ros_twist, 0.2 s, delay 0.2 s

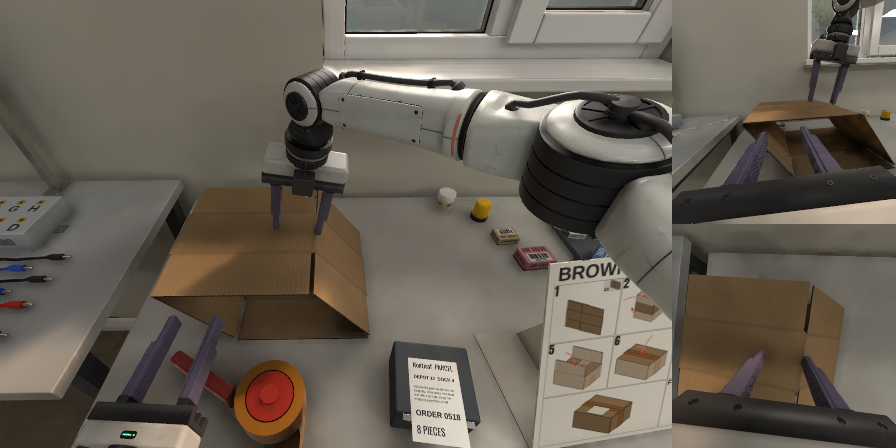R 589 72 170, 13 17 -98, 0 -99 -17, 69. L 396 219 133, 100 -8 -5, -7 -99 10, 60. Base. Head 0 43. Camera 152 0 575, 73 0 -68, 0 -100 0

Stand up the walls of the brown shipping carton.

right_twist: {linear: {x: -0.003, y: -0.101, z: 0.064}, angular: {x: 0.00, y: 0.00, z: 0.00}}
right_gripper: {position: 0.070}
left_twist: {linear: {x: 0.004, y: -0.012, z: -0.004}, angular: {x: 0.04, y: -0.02, z: 0.04}}
left_gripper: {position: 0.060}
cmd_vel: {linear: {x: 0.000, y: 0.000}, angular: {z: 0.00}}
head: {pan: 0.00, tilt: 0.00}
